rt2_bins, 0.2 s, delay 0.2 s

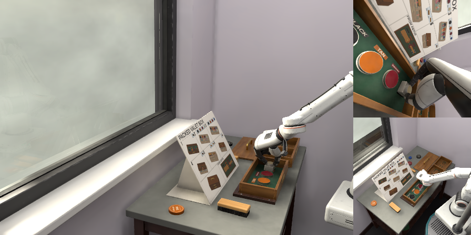R 481 46 58, 1 -54 -84, 100 6 -3, 15, tips 22 39 176, 22 87 178, 9 64 89, -15 61 79, -31 60 72. Base. Camera -90 1534 703, 58 -77 -27, -80 -60 1

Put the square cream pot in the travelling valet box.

0 128 128 137 128 128 128 255 128 128 128 128 128 128 128 128 128 128 128 128 128 128 128 128 128 128
